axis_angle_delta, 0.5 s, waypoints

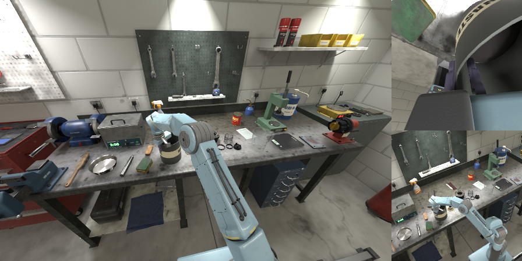R 650 267 123, 0 0 -100, 71 -70 0, 18. Base. Camera 27 169 651, 82 -15 -55, -18 -98 0

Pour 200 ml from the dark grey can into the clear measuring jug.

position: 0.0 -0.1 0.0; rotation: 0.69 -0.67 -0.27 0.1; gripper: 0.0
base: 0.0 -0.1 0.0
